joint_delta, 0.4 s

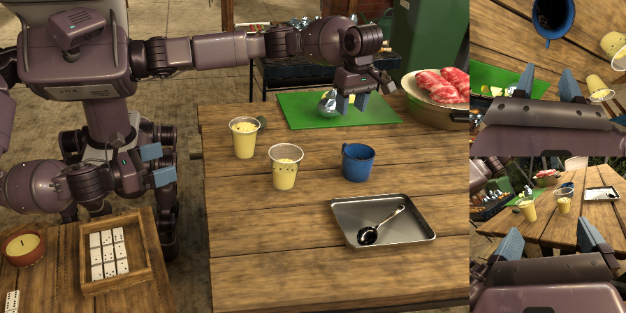R joints 111 23 -50 79 -48 43 -67, 700 262 126, -34 94 1, 94 34 0, 94. L joints -9 95 75 70 89 -110 -3, 581 740 176, -1 -1 -100, 25 -97 1, 45. Torso joints 22. Camera 1495 348 684, -82 8 -57, 11 99 -1

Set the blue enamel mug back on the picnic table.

done
